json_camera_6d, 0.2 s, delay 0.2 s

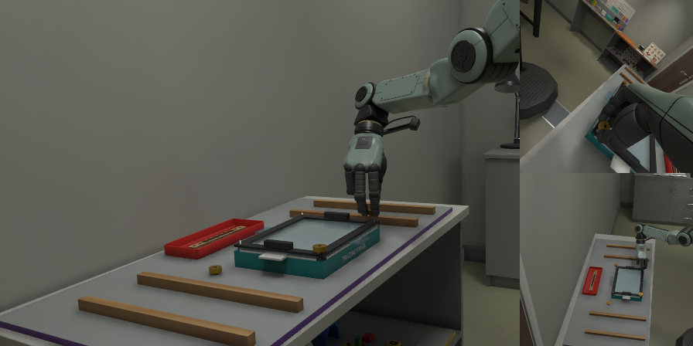R 248 75 1286, 6 99 14, -42 15 -89, 14, tips 20 40 148, 31 74 150, 7 74 150, -13 51 67. Base. Camera 370, -6 -99 -15
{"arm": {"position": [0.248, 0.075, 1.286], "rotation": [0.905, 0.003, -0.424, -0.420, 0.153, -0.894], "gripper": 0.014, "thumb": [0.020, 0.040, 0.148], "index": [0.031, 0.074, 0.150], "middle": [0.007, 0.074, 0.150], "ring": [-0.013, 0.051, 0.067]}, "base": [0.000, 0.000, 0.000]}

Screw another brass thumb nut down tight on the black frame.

{"arm": {"position": [0.250, 0.077, 1.286], "rotation": [0.905, 0.004, -0.425, -0.420, 0.153, -0.894], "gripper": 0.000, "thumb": [0.020, 0.056, 0.143], "index": [0.030, 0.065, 0.147], "middle": [0.008, 0.065, 0.146], "ring": [-0.014, 0.051, 0.067]}, "base": [0.000, 0.000, 0.000]}
